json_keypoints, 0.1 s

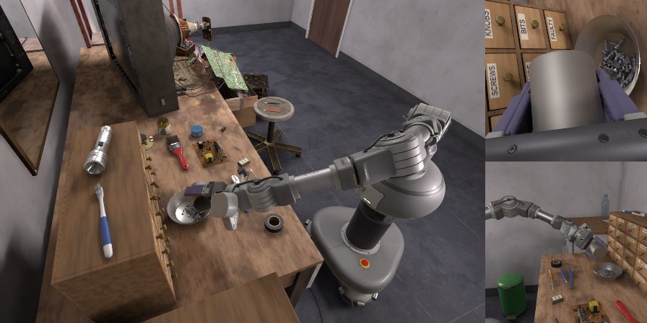R 808 -54 111, 66 -60 -46, -54 5 -84, 70. Camera 875 462 742, -27 -67 -69, -93 35 3
{"arm": {"points": [729.1, 17.7, 166.4, 832.1, -56.6, 149.2, 783.6, -51.7, 73.4]}}

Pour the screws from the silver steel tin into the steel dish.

{"arm": {"points": [720.4, 32.2, 174.7, 819.3, -40.2, 143.0, 778.5, -21.3, 75.7]}}
